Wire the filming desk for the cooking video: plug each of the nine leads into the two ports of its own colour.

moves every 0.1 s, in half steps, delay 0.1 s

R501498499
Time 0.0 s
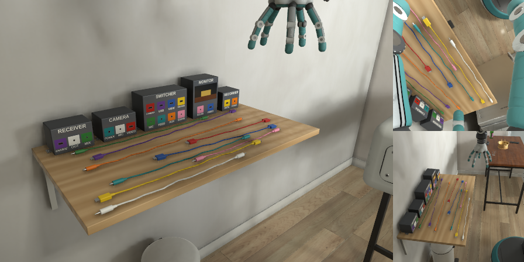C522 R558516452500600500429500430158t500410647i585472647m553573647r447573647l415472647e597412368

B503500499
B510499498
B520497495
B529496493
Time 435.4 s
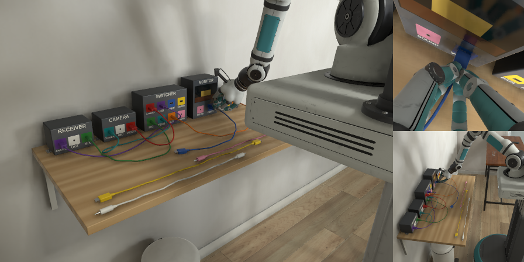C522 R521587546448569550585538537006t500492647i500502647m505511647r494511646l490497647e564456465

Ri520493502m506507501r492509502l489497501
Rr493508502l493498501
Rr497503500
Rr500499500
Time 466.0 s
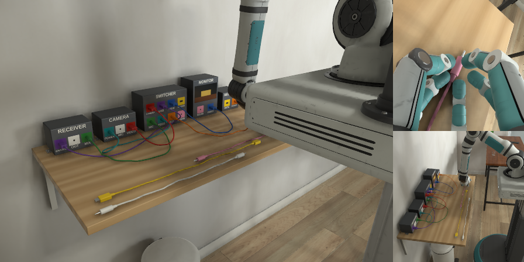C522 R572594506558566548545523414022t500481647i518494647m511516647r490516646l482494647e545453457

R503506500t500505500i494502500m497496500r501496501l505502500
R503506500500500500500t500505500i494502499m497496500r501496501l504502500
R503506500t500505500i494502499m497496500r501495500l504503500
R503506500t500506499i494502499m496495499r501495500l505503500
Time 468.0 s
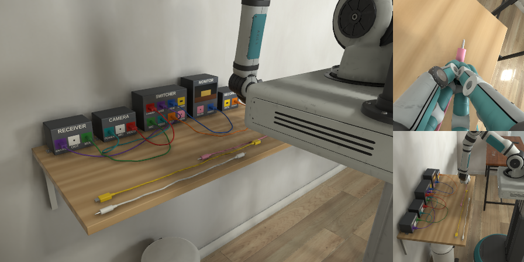C522 R572589506558566548545523414003t500492650i505499650m510507652r500508650l495500650e547449455

Ri446517438m460451434r530451438l554515438
Rt500545459i446517436m460451432r530450436l555515436
Rt500545458i446517435m459450430r530450434l555515435
Rt500546457i445517433m459450429r530449433l556515433
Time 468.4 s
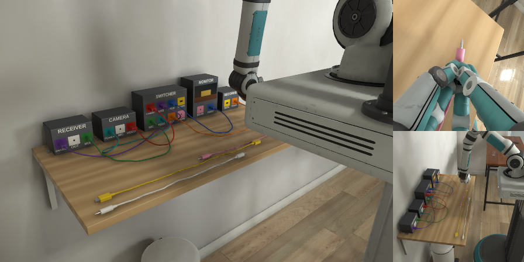C522 R572587506558566548545523414003t500492650i505499650m510507652r501508650l495500650e547447454

hold
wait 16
R497494500500498500500
R491486502499496501500
R481480503499488501500
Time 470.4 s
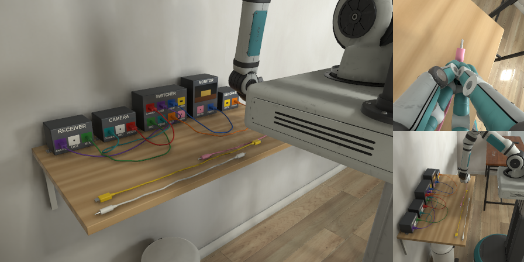C522 R572587506558566548545523414003t500492650i505499650m510507652r501508650l495500650e547447453

R473476505497478503500
R463476509496470501500
R457480514494466502500
R449486518493462504500
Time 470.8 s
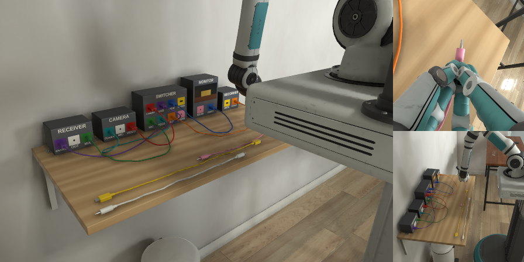C522 R566582508550567555557522421003t500492650i505499650m510507652r501508650l495500650e547442449

R444490521493456504500
R436494522494454502500
R435498523491452502500
R430500527491452502500
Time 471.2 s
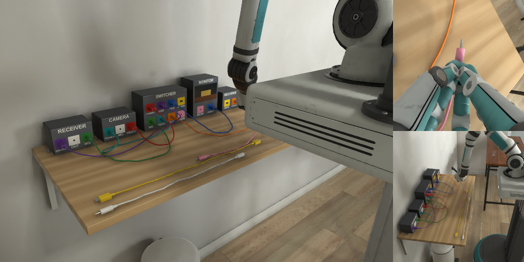C522 R552581512530571563579519441003t500492650i505499650m510507652r501508650l495500650e548438446

R430500530493452501500
R429504531492452499500
R431506534492454499500
R431510537492456499500
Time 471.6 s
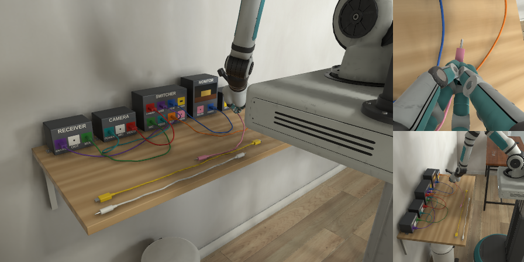C522 R536581519507576565595516472003t500492650i505499650m510507652r501508650l495500650e548438447

R433512538493458498500
R441512539494466500500
R451512535496476501500
R463510528499484501500
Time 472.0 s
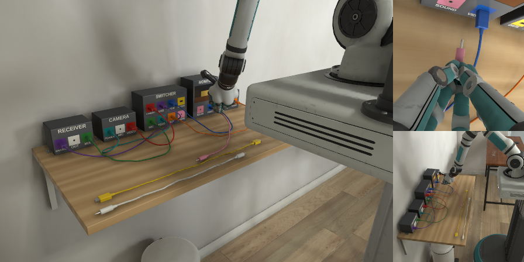C522 R521584527489579560599513500003t500492650i505499650m510507652r501508650l495500650e547442450

R473508521500490500500
R484504515
R493502507
hold
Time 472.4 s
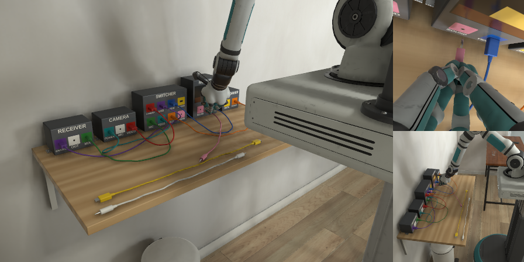C522 R514587532485580558599513508003t500492650i505499650m510507652r501508650l495500650e546446452

R501498501
hold
hold
hold
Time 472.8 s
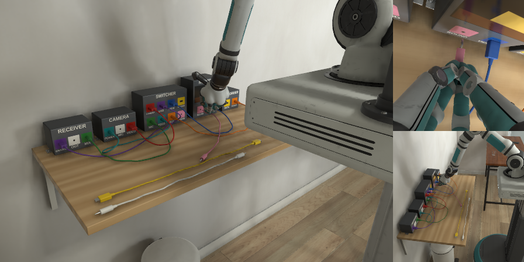C522 R513587532484580559599513508003t500492650i505499650m510507652r501508650l495500650e546447453

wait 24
R500498500
R498498504500498500500
R497498505501496501500
R498498504501496501500
R499498501
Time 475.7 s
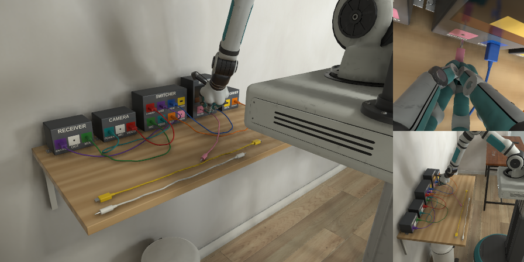C522 R513587533483579559599514510003t500492650i505499650m510507652r501508650l495500650e546447453

R500498500
R500498500
hold
hold
hold
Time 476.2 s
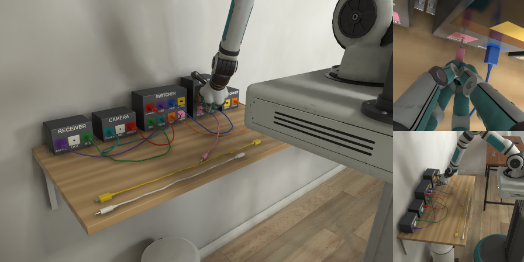C522 R512587533483579559598514510003t500492650i505499650m510507652r501508650l495500650e546447453

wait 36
R503498500499500499500
R501498501496502498500
R497498503
R496498504
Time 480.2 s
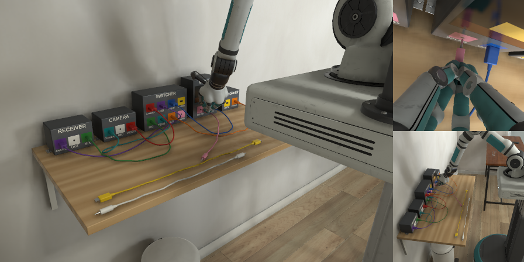C522 R512587534484580557599513509003t500492650i505499650m510507652r501508650l495500650e546447453

R495498507
R494498508
R495498507
hold
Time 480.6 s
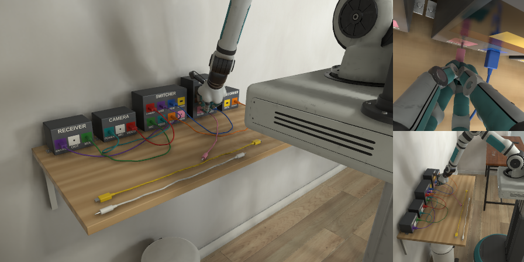C522 R511587535484581557599513509003t500492650i505499650m510507652r501508650l495500650e545448453

hold
hold
hold
hold
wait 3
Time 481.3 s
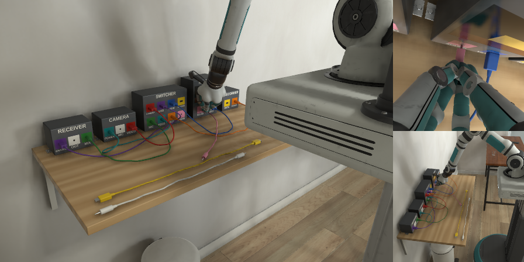C522 R510587536484580557599513509003t500492650i505499650m510507652r501508650l495500650e545449454

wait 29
R498498504
R495498507
R492498509
R491498511l556514433
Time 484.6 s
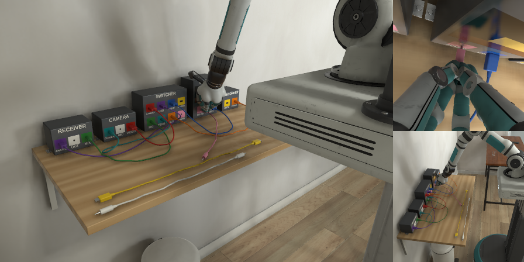C522 R510587536484581557599513509003t500492650i505499650m510507652r501508650l495501650e545449454

R491496514
R489496515
R491496514t500545457
hold
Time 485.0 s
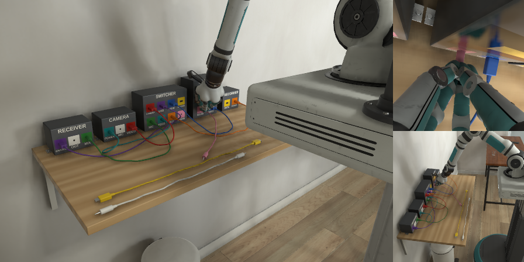C522 R509587537484581557599513509003t500492650i505499650m510507652r501508650l495501650e544450454

Rt500541464i449516444m461453440r527452444l552514444
Rt500536471i454515456m465457452r523456455l547513456
Rt500530477i461514467m470462463r519461466l540511467
Rt500524483i470512477m475469474r513468476l531509477
Rt500517489i479509486m482477483r507476485l522506486
Rt500510493i490506493m489485490r501484492l511503493
Rt500507496i494505497m492489494r498487496l507502497
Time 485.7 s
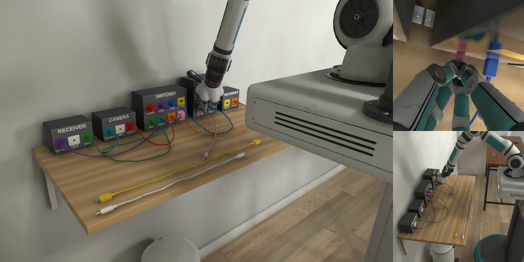C522 R508586537484581557599513509005t500491649i505500650m511509653r500510651l493501650e544450454

Rt500507496m492488494
Rt500507496i494506496
Rt500503496i497505497m493489495r499488496l506501497
Rm494489494l505500497
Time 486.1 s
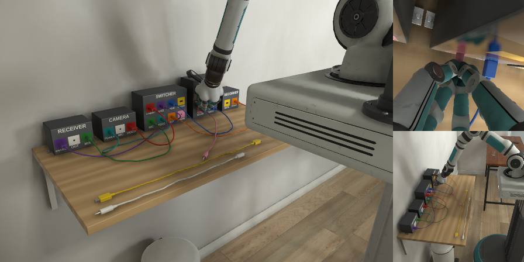C522 R508586538484581557599513509008t500490649i506500650m511510653r498510651l492501651e544450454

Rt500504496i495506497m493488493r501487495l506501496
R500502503l505501496
R501502499
R503502497t500504497m494489494r502489495l503501496
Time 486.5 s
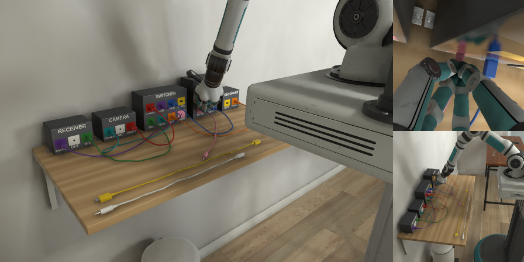C522 R508586538484581557599513509008t500489648i506500650m512509653r499510651l492501651e544450454

R503502497t500497499i502504499m499495497r497495498l497499499
R503500497t500488499i513500499m506504496r491504497l487497498
Rt500485499i521498499m509508494r485512498l482495497
Ri517499498m508507495r487509496
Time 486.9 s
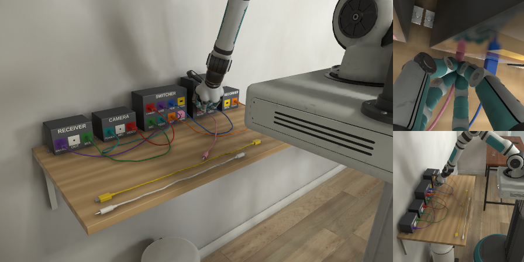C522 R509587538484580557599513509016t500482647i509499648m516511651r497511649l486499648e544450454

Rt500495500m506504497r488507497l491496499
Rt500500501i503499498m499504499r492504497l498498500
Rt500502500i500498499m497502500r493503499
Rt500502500i500499500m495502500r495502500l502499500
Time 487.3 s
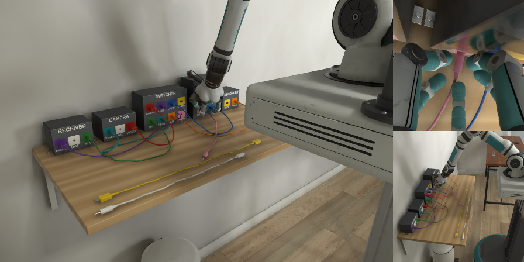C522 R508587537484580557599513509034t500474647i522498646m520517646r486519644l475494646e544450454

Ri500498500r497501501
Rt500501500i500496500m497500500r498500502l502500500
Rt500501500
Rt500501500i500495501m498500500r499500503
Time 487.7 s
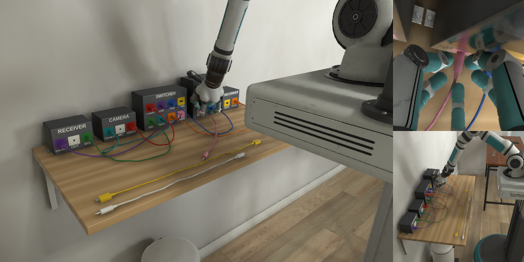C522 R509587537484580557599513509033t500476647i521496646m516518646r485520645l477494646e544450454

Rt500501500i500495501r499500503l501500500
Ri500495501m498500500r500500502
Rr500500502
Rr500500501l501499500
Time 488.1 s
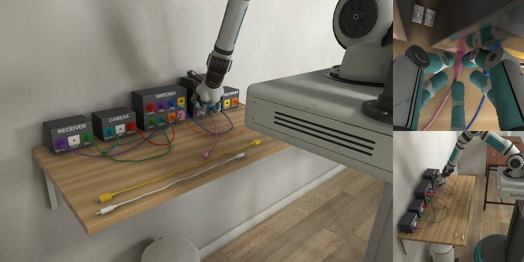C522 R509587537484580557599513509030t500477647i520492646m514518646r486519647l478494646e544449454

R503498497
R504494496t500501500m499500500r500500501
R507490493i501501500
R511482488i500503500r501499500
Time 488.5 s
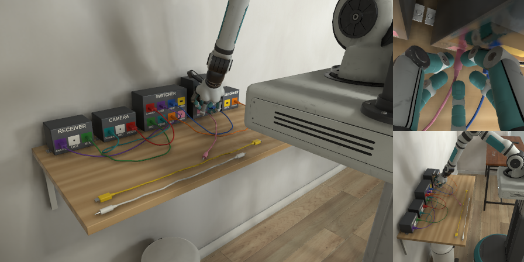C522 R509586537484580557599513509029t500478647i520490647m513518646r487518647l478493646e544449454

R514472480t500504498i494505497m496495497r505493496l506502497
R516466473499496499500t500501500i500502500m500499500r501499499l500500501
R517464468496490496500l500500501
R515466465493484493500i502500501l499500501
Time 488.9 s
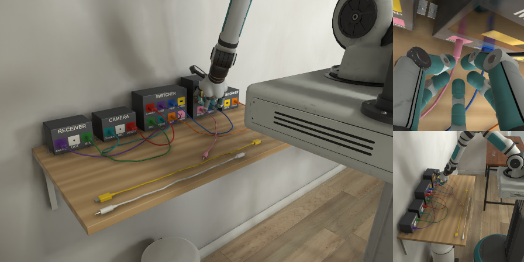C522 R512580532483581556599512511023t500480646i518494646m512516645r489515646l481494646e547443450

R511474464492476491500m500501501
R506482468491474490500
R506490476491478492500
R505496485492484494500
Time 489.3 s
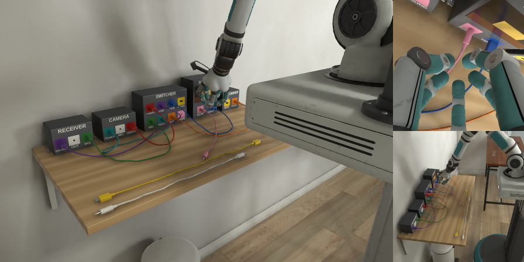C522 R513575525480585548596507527026t500479647i520494646m512517647r488517647l480494646e550436446

R505498488492486494500
R501496489492486497500
R501494489493486498500
R504496483495482497500
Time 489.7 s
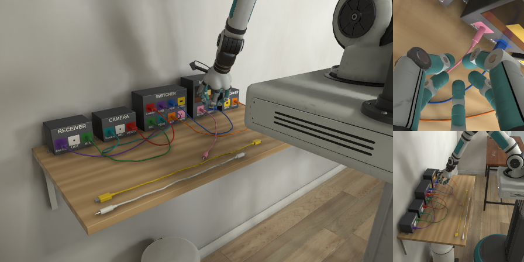C522 R513575522479589541593505537026t500479647i520494646m512517647r488517647l480494646e552435445

R503496473495472494500
R504496465495462491500
R502496463494458490500
R502498463491458492500
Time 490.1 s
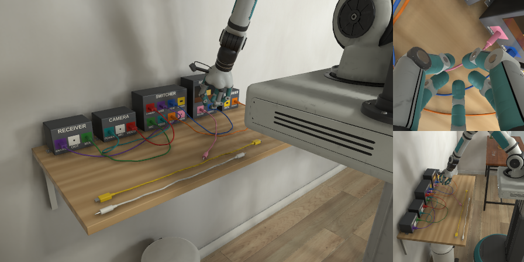C522 R514574516476592532582501557026t500479647i520494646m512517647r488517647l480494646e553433444

R501500465489458494500
R501500465488456495500
R501500465489454497500
R501500465489456499500
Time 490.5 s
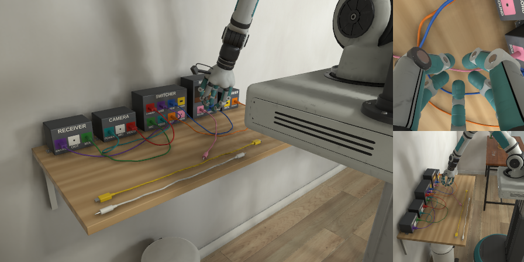C522 R513575508473595516560503580026t500479647i520494646m512517647r488517647l480494646e555432443

R502500466489458499500
R501502467487458501500
R499504466489456502500
R499504463488454505500
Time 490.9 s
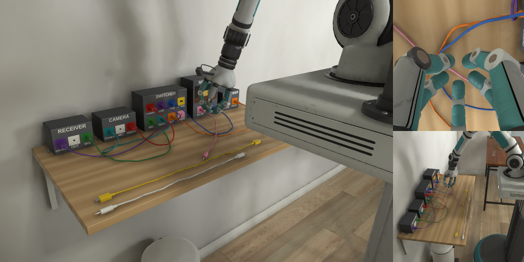C522 R513575500470595499531511595026t500479647i520494646m512517647r488517647l480494646e556433444

R499504463488454508500
R499504466488456508500
R499506466490458509500
R499506469488458511500
